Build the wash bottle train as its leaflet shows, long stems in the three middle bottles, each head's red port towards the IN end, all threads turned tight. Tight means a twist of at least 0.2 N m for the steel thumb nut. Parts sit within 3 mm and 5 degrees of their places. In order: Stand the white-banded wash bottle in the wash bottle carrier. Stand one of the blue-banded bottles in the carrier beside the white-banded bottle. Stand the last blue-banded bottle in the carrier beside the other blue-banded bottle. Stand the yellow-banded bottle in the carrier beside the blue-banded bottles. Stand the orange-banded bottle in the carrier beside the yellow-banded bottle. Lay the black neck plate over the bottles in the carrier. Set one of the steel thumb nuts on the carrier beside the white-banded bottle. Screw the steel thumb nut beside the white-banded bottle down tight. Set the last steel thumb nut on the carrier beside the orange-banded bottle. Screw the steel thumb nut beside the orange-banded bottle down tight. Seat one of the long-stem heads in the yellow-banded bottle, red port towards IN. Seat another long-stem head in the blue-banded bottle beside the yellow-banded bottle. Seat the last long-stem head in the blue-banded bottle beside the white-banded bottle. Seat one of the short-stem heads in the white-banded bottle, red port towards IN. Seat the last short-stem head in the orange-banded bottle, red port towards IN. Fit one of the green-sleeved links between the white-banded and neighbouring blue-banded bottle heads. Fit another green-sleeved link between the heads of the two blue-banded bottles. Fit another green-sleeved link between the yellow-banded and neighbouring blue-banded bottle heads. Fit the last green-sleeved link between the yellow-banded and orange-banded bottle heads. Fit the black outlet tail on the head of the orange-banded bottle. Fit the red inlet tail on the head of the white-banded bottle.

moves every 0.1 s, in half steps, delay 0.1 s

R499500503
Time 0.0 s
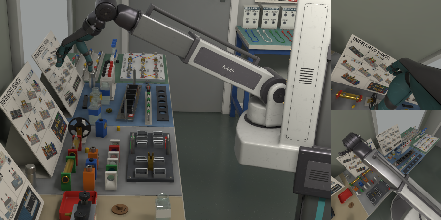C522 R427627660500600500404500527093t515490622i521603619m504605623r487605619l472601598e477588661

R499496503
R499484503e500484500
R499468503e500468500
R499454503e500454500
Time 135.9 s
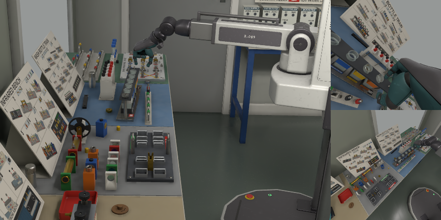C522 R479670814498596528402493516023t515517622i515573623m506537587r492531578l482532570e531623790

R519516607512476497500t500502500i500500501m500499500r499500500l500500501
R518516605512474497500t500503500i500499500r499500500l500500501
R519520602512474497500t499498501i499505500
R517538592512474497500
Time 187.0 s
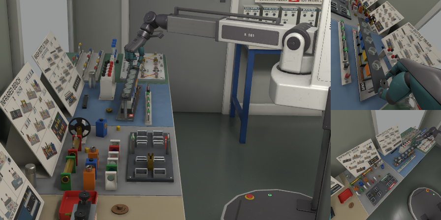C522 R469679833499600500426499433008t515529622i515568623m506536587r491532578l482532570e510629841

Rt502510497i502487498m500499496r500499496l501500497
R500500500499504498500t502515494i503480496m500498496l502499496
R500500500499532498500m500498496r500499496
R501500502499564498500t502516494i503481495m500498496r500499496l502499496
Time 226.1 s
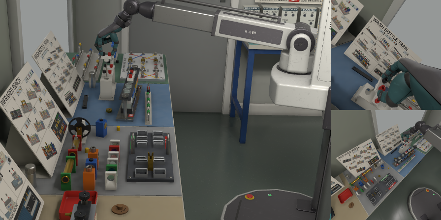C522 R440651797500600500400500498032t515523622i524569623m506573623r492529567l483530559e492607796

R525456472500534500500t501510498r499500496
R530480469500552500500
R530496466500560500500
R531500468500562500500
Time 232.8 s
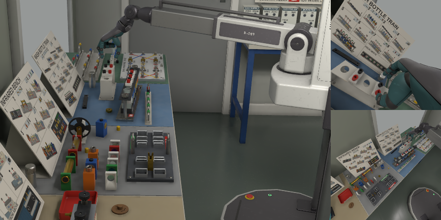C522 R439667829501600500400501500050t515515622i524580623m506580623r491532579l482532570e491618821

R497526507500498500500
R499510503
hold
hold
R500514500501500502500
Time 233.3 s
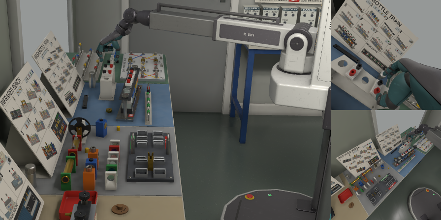C522 R439671831501600500400501498050t515515622i524580623m506580623r491532579l482532570e489622825

R502528499
R503532501
R501528502
R501516502
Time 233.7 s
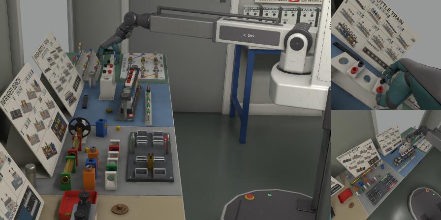C522 R439676830500600500400500497050t515515622i524580623m506580623r491532579l482532570e490626825

hold
R500500500
Rt500503500m500497500
Rt500505500i500499500m500495500
hold
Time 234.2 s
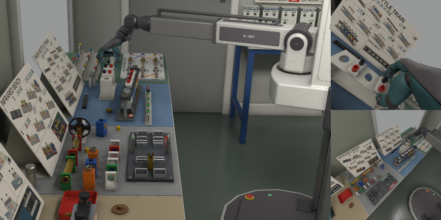C522 R439678830500600500400500497049t515516622i524580623m506580623r491532579l482532570e490628825

Rm500495500
Ri500499500m500495500
Rm500495500
Rt500503500i500504500m500495500
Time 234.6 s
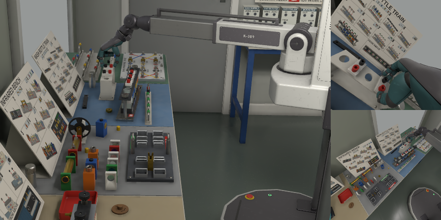C522 R439678830500600500400500498041t515520622i524579623m506574623r491532579l482532570e490628825

Rt500504500m500501500
Rt500505500m500501500
Rt500503499i500501500m500497499r500500499
Rt500506498i499497500m500493498r500499496l501500498
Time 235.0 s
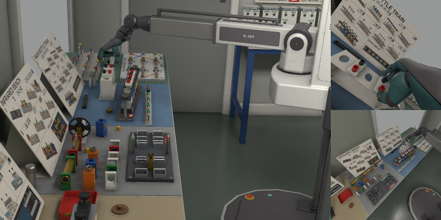C522 R439678830500600500400500497041t515522623i524583623m506573623r491532579l482532570e490628825

Rt500507498m500491498l501499496
Rm500493498r500499496l502499496
Rt501507498i500498500m500496499r500499496l502499496
Rt501507498m500497499r500499496l502499496
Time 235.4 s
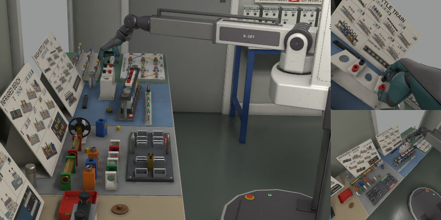C522 R439678830500600500400500498035t515524622i523580623m506568622r492531575l483531567e490628825

Rr500499496l501499496
Ri500499500r500499496l501499496
Rr500499496
Rr500499496l500500498
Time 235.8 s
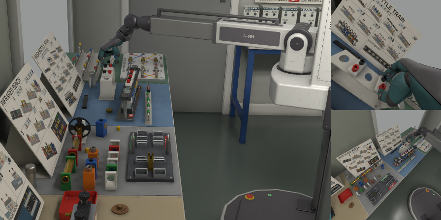C522 R439678830500600500400500498033t515525621i523579623m506568622r492529571l484530561e490628825

Rr500499496l500501498
Rr500499496
Rr500500496l500501499
Rr500500496l500501499
hold
Rr500500497
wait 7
R498484501
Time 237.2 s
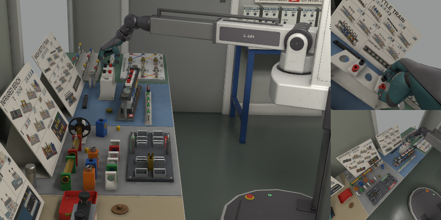C522 R439678830500600500400500498033t515525621i523579623m506568622r492528564l483531557e490628825

R498462501
R500434500t500504500m500498500
R503414501500502500500t500500501m500500501r499501499l501500502
R513420494500510500500t500499501r499501502l501500504
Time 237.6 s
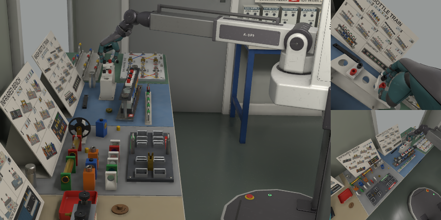C522 R439670830500600500400500498030t516528621i523580623m506566621r492528564l483531557e490621825

R524440489500522500500r500501503l501500505
R530464488500538500500t500502499i500498500m500499500
R532482487500552500500t500505499i500498500
R534498483502558499500t500505499m500498500r500500498l500500501
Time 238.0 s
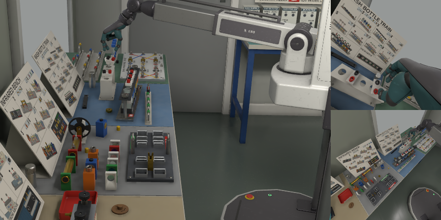C522 R443657828500600500401500513030t515527621i523579623m506566622r492529568l483531560e495610819

R534504483502560499500t500498501i500504500m500500501r499502509l499502510
R521504489500540500500t500499501i500501500m500497501
R508502497t500501501m500496500
Ri500500499m500495500
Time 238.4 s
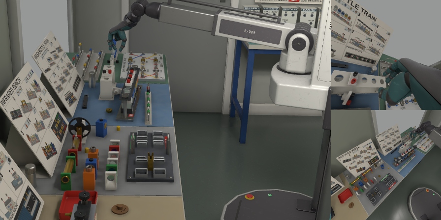C522 R449657825499600500413499549029t515529621i523580623m506564623r492531576l482532567e500610807

R499500503500500500500t500504500i500500499m500495500
Rt499504500i500498500m500495500l500500501
Ri500495500m500495500
Rt500503500m500495500
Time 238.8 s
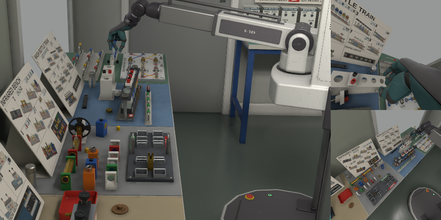C522 R450657825499600500413499550021t515533622i523579623m506558623r491532578l482533570e500610807

Rt500503500i500495500m500495500
R500500500t500503500i500496500m500496500
Rt500503500i500496500
Rt500503500i500496500
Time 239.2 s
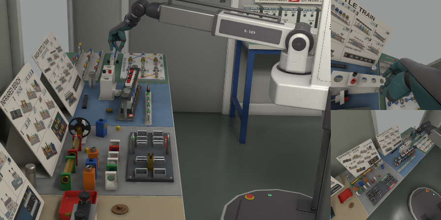C522 R450657825499600500413499550011t515536622i523573623m506552623r491532578l482532570e500610807

Rt500503500i500496500
Rt500503500i500496500
Rt500504500i500496500
Ri500496500
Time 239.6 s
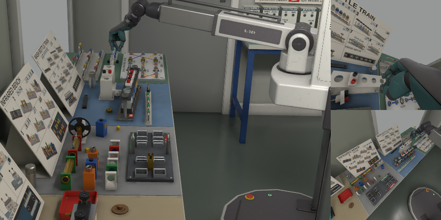C522 R450657825499600500413499550005t515539622i523568623m506551623r491532578l482532570e500610807

Rt500495500i500493499m500508500
R495504492500490500500t500491500i500497500m500512500
R486510478500478500500t500488500i500502500m500514500
R474520460499460498500t500488500i500508501m500512500
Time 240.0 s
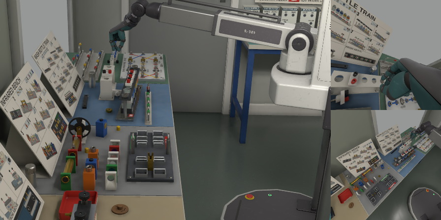C522 R449657824499600500412499548007t515537622i523562622m506558623r491532578l482532570e500610807

R464528445499444498500t500488500i500510500m500511500
R462536441500438500500t500488500i500511500m500511500
R464544445500442500500t500489500i500511500m500511500
R476548463498464501500t500492500
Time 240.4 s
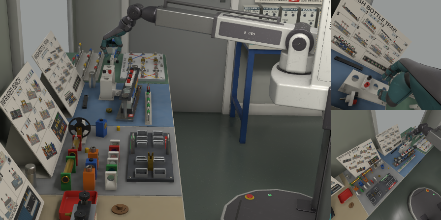C522 R443662814500600501401500514034t515523622i523572623m506572623r491532578l482532570e494615806

R488546482498486501500
R497530495
R499510498
hold
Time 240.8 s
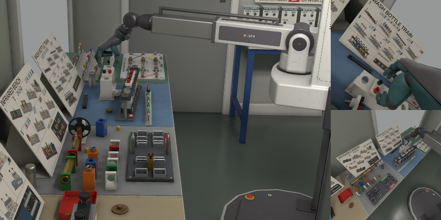C522 R439671809500600501400500498049t515515622i523580623m506580623r491532578l482532570e491622806

hold
R500514500
R500526500
R502530499
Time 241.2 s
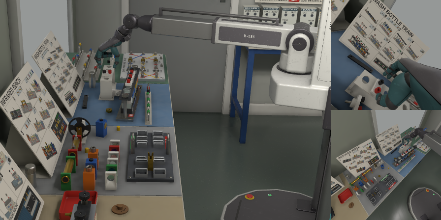C522 R439673808500600500400500498049t515515622i523580623m506580623r491532578l482532570e491623806

R501526502
R501514502
hold
R500500500
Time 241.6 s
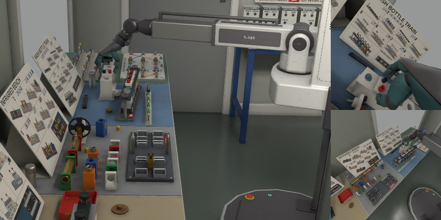C522 R440677808500600500400500498049t515515622i523580623m506580623r491532578l482532570e491628805

Rt500505500i500499500m500496500
Rt500506500i500497500m500494500
hold
Rt500503500m500494500
Rt500502500i500496500m500494500
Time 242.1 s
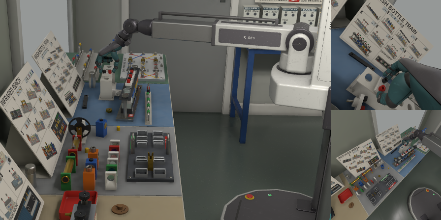C522 R440677808500600500400500498041t515520622i523578623m506575623r491532578l482532570e491628805

Rt500503500i500494500m500494500
Rt500504500i500493500m500500499
Rt500499500i500493500m500500499
Ri500493500
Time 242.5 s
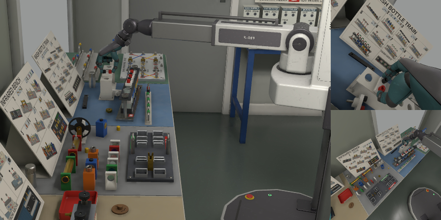C522 R439677808500600500400500498035t515522622i523572623m506572624r491532578l482532570e491628805

Rt500505499i500497499m500494499l501500500
Rt500507498i500497499r500499496l501499497
Rt500506499l501499496
Rt500506499i499497499r500499496l501499496
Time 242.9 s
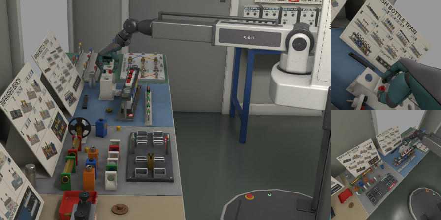C522 R439677808500600500400500498033t515522622i524569623m506572623r491531578l482532570e491628805

Rt500507499m500494499r500499496l501500497
Ri499497500r500499496l501500497
Rr500499496l501500497
Rr500499496l501500497
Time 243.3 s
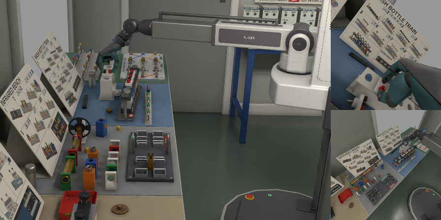C522 R439677808500600500400500498033t515522622i524568623m506572624r492530572l483531564e491628805

R499490503
R499474503r500500496
R501450502
R500422500
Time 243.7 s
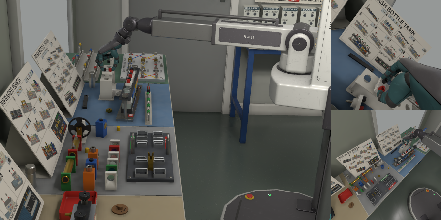C522 R439674808500600500400500498033t515522622i523568623m506571624r492529569l483531561e491626805

R505412492500506500500t500508498i500497499m500494498r500500497l501500500
R511422476500516500500t500509498m500493498l501500499
R519446456500532500500t500510498i500496499r500500496l501500498
R529472441500548500500r500500496l501500498
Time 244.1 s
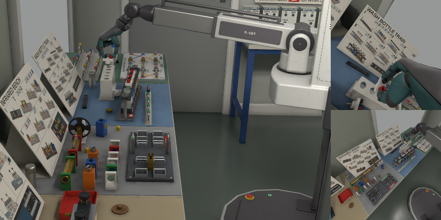C522 R441658805500600500400500506032t515522622i524567623m506571623r492529567l483531560e493612802

R532490432500558500500i499497500r500500496
R533498429500562500500i499498500m500493498l500500499
R531498430500564500500
R532498432501564497500
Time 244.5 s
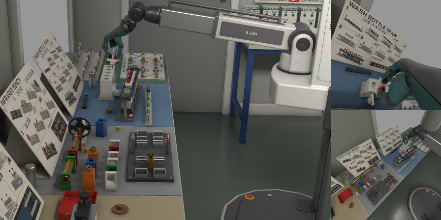C522 R448655790500600500411500546032t515522622i524567623m506571623r492529565l483531557e499609781

R532500432501564497500
R533500429502564499500
R533500429500562500500
R532500432499562498500
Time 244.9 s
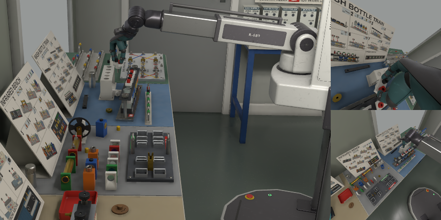C522 R455655775499600500442499581032t515522622i524567623m506571623r492529564l483531557e499608759

R532500432499564498500
R531500430501564497500
R530506433501560497500
R529516441501552497500
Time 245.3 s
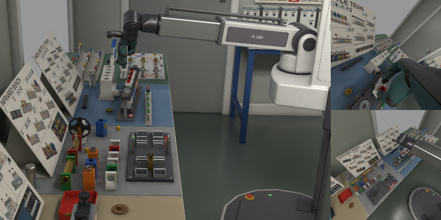C522 R461655760499600501484499599032t515522622i524567623m506571623r492529564l483531557e496608740

R521528455498538497500
R510536475498518497500
R503532491
R502516499t501509498
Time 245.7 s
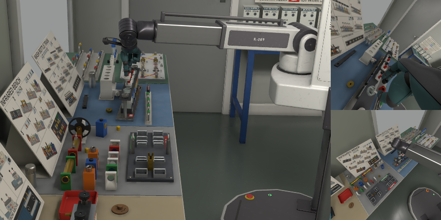C522 R465661752500600501506499600032t515522622i524567623m506571623r492529564l483531557e492612730

Rt501507499i500499500l501500502
Rr499500500
Rm500494498r499500501l501500503
R498502504t500508498
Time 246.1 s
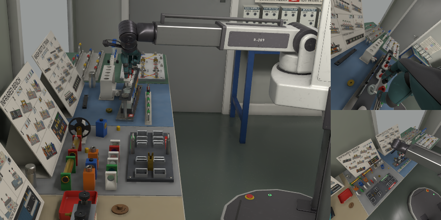C522 R465662752500600500506500600032t516522622i524567623m507571623r492529565l483531558e492614729

R496502505498500497500
R494510506497500495500
R496520505
R498530504
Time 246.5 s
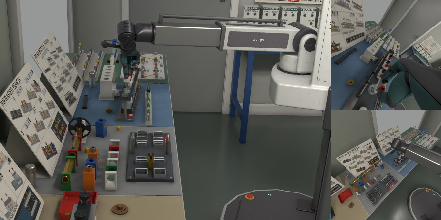C522 R465663752503600499506501600032t516522622i524567623m507571623r492529566l483531559e490615730

R498532504
R499530503
R501526502
R501520502
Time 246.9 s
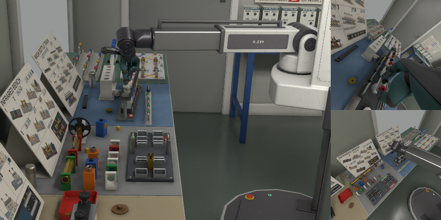C522 R465670753503600499506501600032t516522622i524567623m507571623r492529566l483531559e490620730

R498516501
R499512503
R499506503
hold
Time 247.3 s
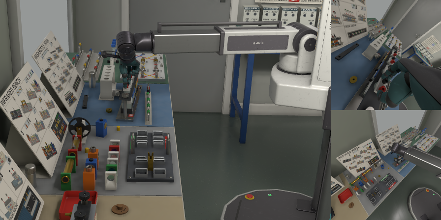C522 R465673753503600499505501600032t515522622i524567623m507571623r492529566l483531559e490624730

hold
Rt500504499i500499500m500497499r500501500
Rt501500500i500501500m500499500r500500499l499500500
Rt500499500m500501500r500500499l500500499
Rr500500499l500500499
Rt500499500i500501500m500501500l501500500
Rt500499500i500502500m500501500
R499498503t500495500i500506500m500505500r500500501l500500501
Rt500496500i500508500r500500503l500500505
